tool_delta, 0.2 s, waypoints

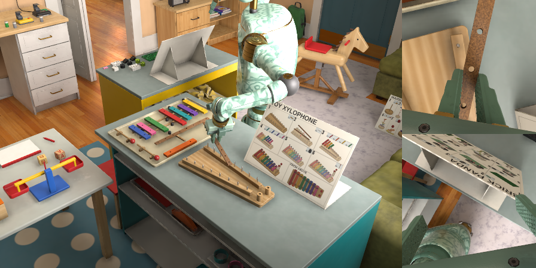R 64 744 2485, -41 91 5, 10 -1 99, 110. L 66 1024 1516, -11 94 31, 95 1 30, 17. Base. Camera 1127, 0 55 84, 100 0 0

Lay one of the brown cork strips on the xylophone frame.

R501500499500500500500 L460519487509500474483 B500500500
